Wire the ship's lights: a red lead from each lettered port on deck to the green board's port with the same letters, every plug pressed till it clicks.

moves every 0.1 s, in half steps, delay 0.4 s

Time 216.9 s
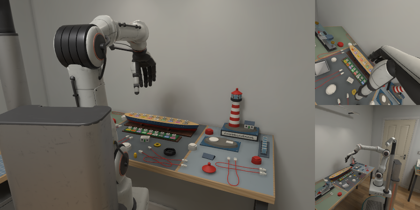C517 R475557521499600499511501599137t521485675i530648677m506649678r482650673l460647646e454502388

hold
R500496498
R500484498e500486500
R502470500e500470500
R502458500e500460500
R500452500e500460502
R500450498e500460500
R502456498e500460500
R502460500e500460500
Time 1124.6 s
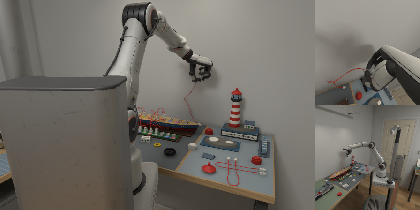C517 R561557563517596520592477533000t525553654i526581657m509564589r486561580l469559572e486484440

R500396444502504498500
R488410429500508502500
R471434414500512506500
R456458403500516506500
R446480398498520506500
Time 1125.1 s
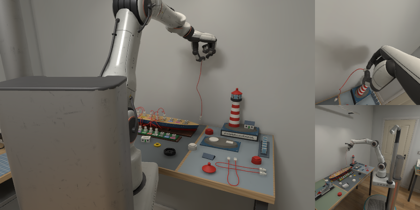C517 R564526555527593526588465533000t525553654i526581657m509564589r486561580l469559572e481476428

R442496400499522508500
R440506404499520508500
R443510412496518506500
R448516424496514506500
R455518435496510506500
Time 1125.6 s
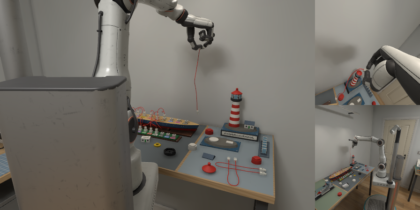C517 R554513530527593524593469520000t525553654i526581657m509564589r486561580l469559572e473469408

R461516443496508506500
R468514452496506504500
R475512462
R480510471498502502500
R484508481
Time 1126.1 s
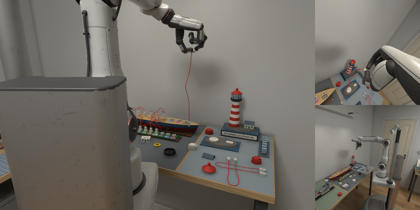C517 R540516509526594521596472507000t525553654i526581657m509564589r486561580l469559572e466468389

R491504489
R498502494
hold
hold
hold
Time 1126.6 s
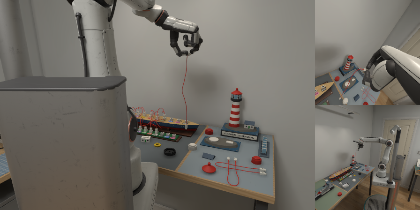C517 R534518501525595520596473505000t525553654i526581657m509564589r486561580l469559572e464469380

hold
hold
hold
R500500500
hold
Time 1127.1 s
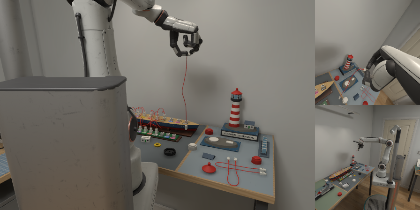C517 R534519500525595519596474505000t525553654i526581657m509564589r486561580l469559572e464469380

hold
hold
hold
hold
hold
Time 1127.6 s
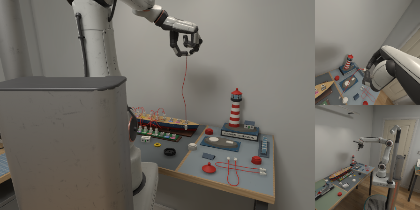C517 R534519500525595519596474505000t525553654i526581657m509564589r486561580l469559572e464469380

hold
R502504498500512500500
R500512496500526500500
R490522499500540500500
R484528501500548502500
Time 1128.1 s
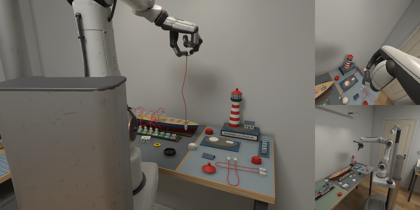C517 R534519500525595519596474505000t525553654i526581657m509564589r486561580l469559572e464469380

R484532505498544502500
R490534505498534500500
R500546500498518500500
R508556497
R504556496
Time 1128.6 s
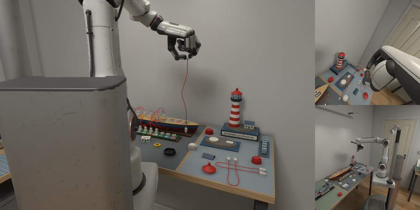C517 R532524500529595512593475475000t525553654i526581657m509564589r486561580l469559572e467468391

R490546501t501505499i501494497
R470544506
R457544511
R450554508
R450562502t501506497
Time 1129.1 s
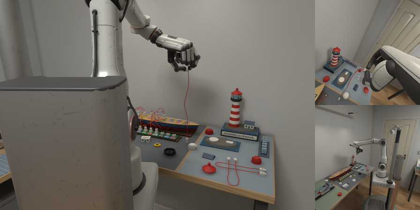C517 R531537500530595507590474464000t525553654i526581657m509564589r486561580l469559572e468468401

R457560493494496502500
R461558489490492503500
R459562487492490503500
R455570483494490504500
R450576480501492508500
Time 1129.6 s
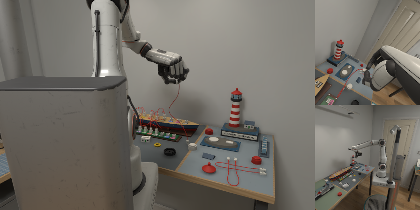C517 R519552501531595506590473465000t525553655i526580656m509564589r486561580l469559572e467469405

R450576482507496512500
R452576482511498513500
R454576479513500515500
R454576479515504517500
R456576481517506519500
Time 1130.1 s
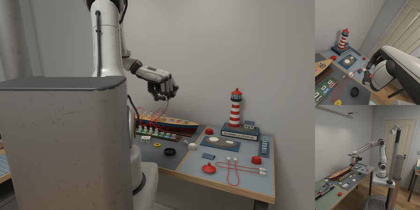C517 R507571497527596505593475473000t525553655i526580656m509564589r486561580l469559572e466469408

R457578483516508519500
R457578483514510519500
R457576483509510517500
R459578483505510516500
R461580487499508514500
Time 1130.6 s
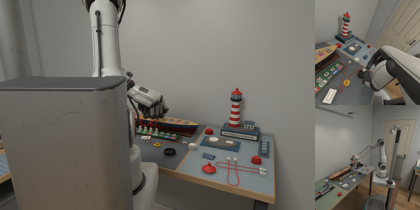C517 R493593493516597518594491467000t525553655i526580656m509564589r486561580l469559572e464469408

R467582489495504508500
R478574496490502505500
R490566499488500501500
R498548502488500501500
R502534500492500501500
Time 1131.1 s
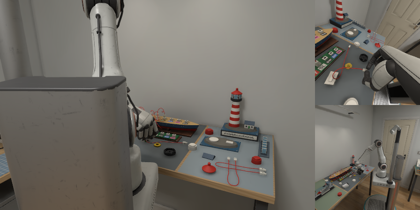C517 R481616490506597522591504458000t525553655i526580656m509564589r486561580l469559572e461472419

R502522500
R502514498
R500508498
R500504498
hold
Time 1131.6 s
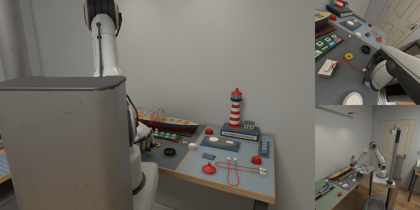C517 R479630489506599513591500458000t525553655i526580656m509564589r486561580l469559572e456480436

hold
R502502500498500500500t500503498i500498499
R502500498t500501500i500499500
Rt500499500i500501500
Rt500498500i500502500
Rt500497500i500503500
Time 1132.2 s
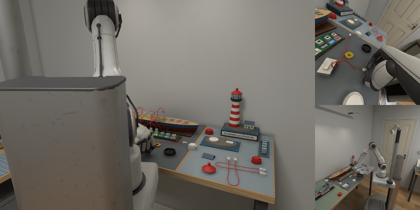C517 R479632489506599514591500458000t525554655i526580656m509564589r486561580l469559572e456481438

Rt500496500i499504500m500500502r500499501l500499501
Rt500494500i499505500m500499508r500499502l501497504
Ri499504501m500499508r500498509l501496505
Rt499497500m500500509r500498506l501498507
Rm500499507r500499504
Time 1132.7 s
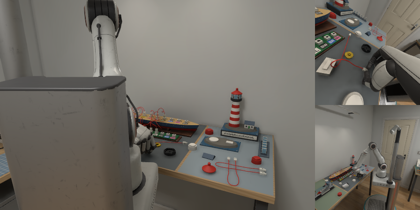C517 R479632489506599513591500458000t525552654i526582656m509564589r486561580l469559572e456481438

Rm500498505r500500503l501500503
Rm499500503r500500503l501500503
Rm499500503r500500503
Rr500500503l500500503
Rr500500503
